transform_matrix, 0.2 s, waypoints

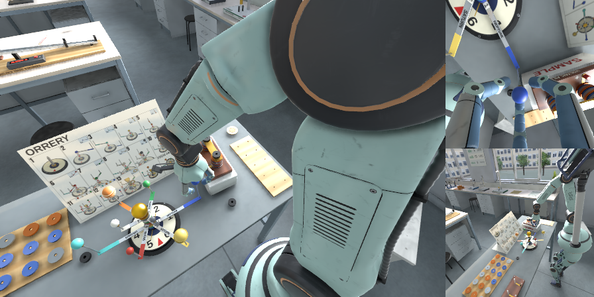R 330 78 997, 5 -5 -100, 57 -82 7, 36, tips 0 -27 147, 22 13 147, -22 13 146. Base. Camera 35 168 1540, 52 -35 -78, -55 -84 0
matrix: 0.822 0.567 0.053 0.330 0.569 -0.820 -0.052 0.078 0.014 0.073 -0.997 0.997; gripper: 0.036; thumb: 0.000 -0.027 0.147; index: 0.022 0.013 0.147; middle: -0.022 0.013 0.146
base: 0.000 0.000 0.000

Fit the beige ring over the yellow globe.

matrix: 0.822 0.567 0.053 0.330 0.569 -0.820 -0.052 0.078 0.014 0.073 -0.997 1.004; gripper: 0.037; index: 0.023 0.013 0.147; middle: -0.023 0.013 0.146
